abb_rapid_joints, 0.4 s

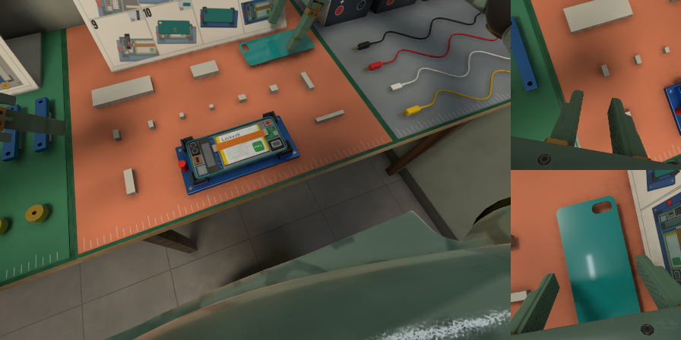R joints 100 45 -77 74 -107 101 -95, 633 -247 45, 0 42 -91, 100 2 1, 85. L joints 126 62 -94 136 -119 87 21, 477 184 116, 37 -23 -90, -52 -86 1, 29. Torso joints 161. Base. Camera 208 -21 366, 38 -15 -91, -36 -93 0
T_ROB_R: MoveAbsJ [99.9,45.4,-76.8,74.5,-106.7,101.3,-94.7], vmax, fine, tool0;
T_ROB_R: g_MoveTo 84.9;
T_ROB_L: MoveAbsJ [125.7,61.6,-94.1,136.2,-119.1,86.6,20.7], vmax, fine, tool0;
T_ROB_L: g_MoveTo 28.7;
Set_torso [161.0];
Set_base [0.0,0.0,0.0];

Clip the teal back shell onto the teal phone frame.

T_ROB_R: MoveAbsJ [99.8,45.5,-76.7,74.5,-106.7,101.2,-94.6], vmax, fine, tool0;
T_ROB_L: MoveAbsJ [125.7,71.6,-94.5,126.4,-109.8,86.5,-9.1], vmax, fine, tool0;
Set_base [0.0,-0.1,0.0];
